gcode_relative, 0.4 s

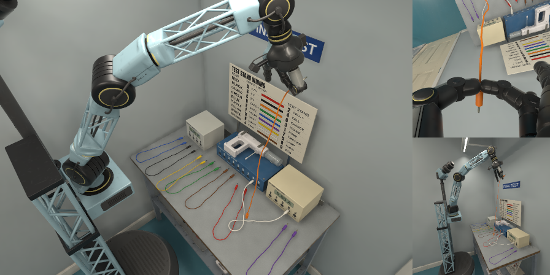R 614 -518 833, 32 -13 -94, 39 92 0, 0, tips 0 -13 158, 30 95 176, 0 8 160, -30 95 176. Camera -34 -910 1326, 45 56 -69, 76 -65 -4

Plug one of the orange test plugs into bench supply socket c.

G4 P0
